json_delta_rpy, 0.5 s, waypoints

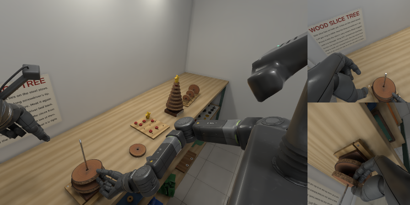R 516 81 104, 96 25 11, 9 7 -99, 13, tips 15 32 125, 23 59 126, 5 60 125, -10 43 56, -22 42 51. L 552 201 364, -3 -41 -91, -100 9 0, 21, tips 15 -22 125, 16 -72 126, 6 -43 74, -10 -40 66, -22 -39 60. Base. Camera 101 299 646, 52 -72 -46, -80 -60 2

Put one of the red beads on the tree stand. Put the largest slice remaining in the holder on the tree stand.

{"right": {"position": {"x": -16.2, "y": -4.5, "z": -6.0}, "rotation": {"roll": -0.4, "pitch": 0.1, "yaw": 0.0}, "grip": 0.21, "thumb": {"thumb_x": 0.0, "thumb_y": -3.0, "thumb_z": -1.0}, "index": {"index_x": 0.0, "index_y": 3.0, "index_z": -1.0}, "middle": {"middle_x": -1.0, "middle_y": 5.3, "middle_z": -1.1}, "ring": {"ring_x": -0.2, "ring_y": -0.6, "ring_z": 0.6}, "little": {"little_x": 0.7, "little_y": -0.9, "little_z": 0.1}}, "left": {"position": {"x": 0.0, "y": -0.4, "z": 0.0}, "grip": 0.21, "thumb": {"thumb_x": 0.1, "thumb_y": 0.1, "thumb_z": 0.0}, "index": {"index_x": -0.1, "index_y": 0.2, "index_z": 0.0}, "middle": {"middle_x": -0.1, "middle_y": -0.1, "middle_z": 0.2}, "ring": {"ring_x": -0.1, "ring_y": 0.1, "ring_z": -0.6}, "little": {"little_x": 0.3, "little_y": 0.1, "little_z": 0.0}}, "base": {"forward": -0.1, "left": 0.4, "turn_left": 0.0}}
